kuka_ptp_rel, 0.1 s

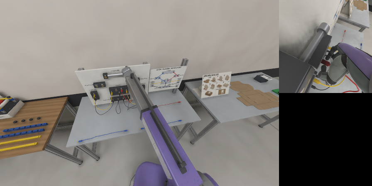R joints -35 97 268 -22 -82 112, 759 428 314, 22 44 -87, 39 -86 -33, 4, tips 19 29 104, 19 64 104, 7 32 72, -8 29 66, -18 31 58. Torso joints 696. Base. Camera 37 190 920, 70 15 -70, 21 -98 0

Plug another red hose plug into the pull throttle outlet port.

PTP_REL {A1 0.04, A2 0.32, A3 -3.4, A4 0.03, A5 -0.28, A6 -0.16}
GRIP(12.0)
SET_thumb({thumb_x -1.1, thumb_y 0.5, thumb_z -0.6})
SET_index({index_x -0.4, index_y -1.1, index_z 0.3})
SET_middle({middle_x 0.0, middle_y 0.1, middle_z 2.0})
SET_little({little_x -1.1, little_y 0.9, little_z 0.2})
